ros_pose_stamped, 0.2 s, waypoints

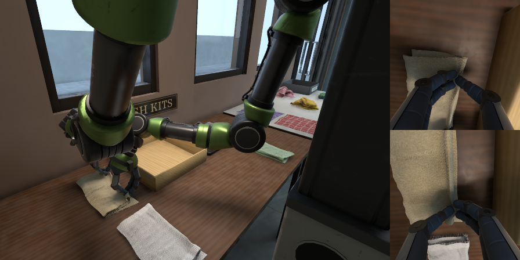R 456 46 36, 0 1 -100, -7 -100 -1, 0, tips 0 -10 145, 12 5 146, -12 7 146. L 619 36 36, 0 -1 -100, -6 -100 1, 0, tips 0 8 144, 12 -5 146, -12 -5 146. Base. Camera -102 370 546, 58 -71 -41, -76 -64 4
right_pose: {position: {x: 0.4561, y: 0.0458, z: 0.0361}, orientation: {x: -0.999, y: 0.035, z: 0.002, w: 0.004}}
right_gripper: {position: 0.0000}
right_thumb: {thumb_x: 0.0000, thumb_y: -0.0103, thumb_z: 0.1450}
right_index: {index_x: 0.0115, index_y: 0.0050, index_z: 0.1457}
right_middle: {middle_x: -0.0115, middle_y: 0.0072, middle_z: 0.1459}
left_pose: {position: {x: 0.6193, y: 0.0361, z: 0.0359}, orientation: {x: 1.000, y: -0.031, z: -0.001, w: 0.004}}
left_gripper: {position: 0.0000}
left_thumb: {thumb_x: 0.0000, thumb_y: 0.0084, thumb_z: 0.1442}
left_index: {index_x: 0.0115, index_y: -0.0045, index_z: 0.1458}
left_middle: {middle_x: -0.0115, middle_y: -0.0051, middle_z: 0.1457}
base: {forward: 0.0000, left: 0.0000, turn_left: 0.000}

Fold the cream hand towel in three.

right_pose: {position: {x: 0.4561, y: 0.0458, z: 0.0321}, orientation: {x: -0.999, y: 0.033, z: -0.005, w: 0.002}}
right_gripper: {position: 0.0013}
right_thumb: {thumb_x: 0.0000, thumb_y: -0.0173, thumb_z: 0.1440}
right_index: {index_x: 0.0115, index_y: 0.0170, index_z: 0.1457}
right_middle: {middle_x: -0.0115, middle_y: 0.0172, middle_z: 0.1459}
left_pose: {position: {x: 0.6193, y: 0.0361, z: 0.0319}, orientation: {x: 0.999, y: -0.035, z: 0.002, w: 0.001}}
left_gripper: {position: 0.0005}
left_thumb: {thumb_x: 0.0000, thumb_y: 0.0174, thumb_z: 0.1442}
left_index: {index_x: 0.0115, index_y: -0.0165, index_z: 0.1459}
left_middle: {middle_x: -0.0115, middle_y: -0.0171, middle_z: 0.1457}
base: {forward: 0.0000, left: 0.0001, turn_left: 0.000}
